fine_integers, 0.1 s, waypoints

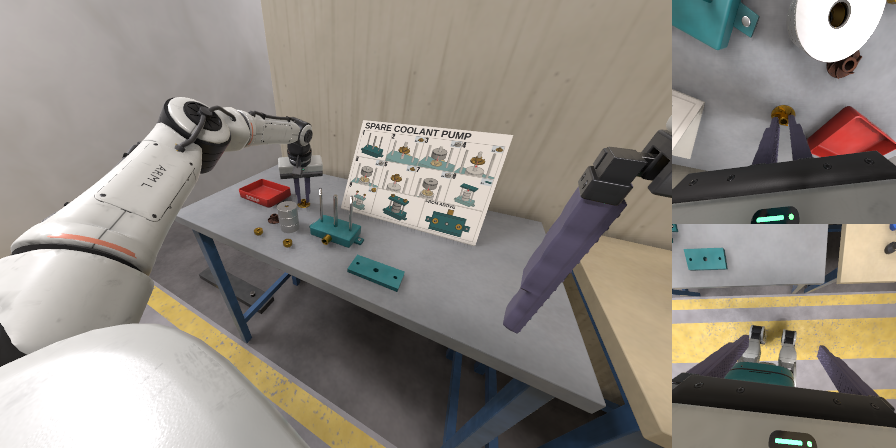R 318 -61 243, 0 0 -100, 0 -100 0, 128. L 614 593 26, 22 26 -94, -76 64 0, 18. Base. Camera 138 56 407, 64 52 -57, 63 -78 0
31796,-6086,24254,-31414,2,1,12800,61448,59274,2632,-11887,25574,2095,1757,0,0,0

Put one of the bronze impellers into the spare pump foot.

31798,-6101,24236,-31415,-1,0,12800,61436,59259,6360,-12013,25503,2133,792,0,0,0
